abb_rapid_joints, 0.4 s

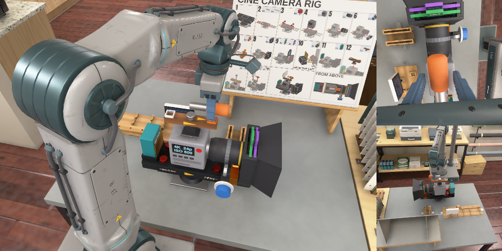R joints 24 0 5 107 0 73 71, 422 -124 324, 0 0 -100, -100 1 0, 48. Torso joints 580. Base. Camera -112 -196 795, 68 18 -71, 23 -97 -2
MoveAbsJ [24.1,-0.2,5.2,106.7,-0.1,73.5,71.5], vmax, fine, tool0;
g_MoveTo 47.6;
Set_torso [579.6];
Set_base [0.0,0.0,0.0];

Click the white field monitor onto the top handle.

MoveAbsJ [23.2,0.0,5.6,99.9,-0.1,80.0,67.4], vmax, fine, tool0;
